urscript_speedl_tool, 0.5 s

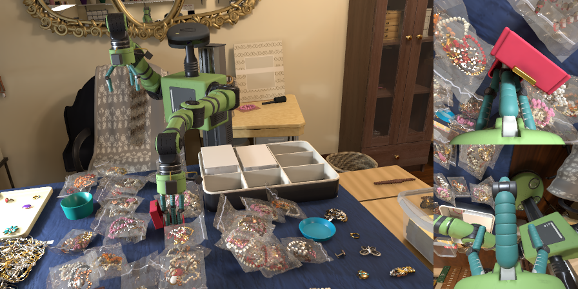R -342 280 1261, 0 100 0, -80 0 60, 102. L -162 589 860, -1 96 -28, -93 10 37, 25. Camera 623, -2 38 92, 100 6 0

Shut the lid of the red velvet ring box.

speedl(in_tool([0.000, 0.000, 0.000, 0.00, 0.00, 0.00]), a=5) # right
rq_move(0) # right
speedl(in_tool([0.000, 0.000, 0.000, 0.00, 0.00, 0.00]), a=5) # left
rq_move(184) # left
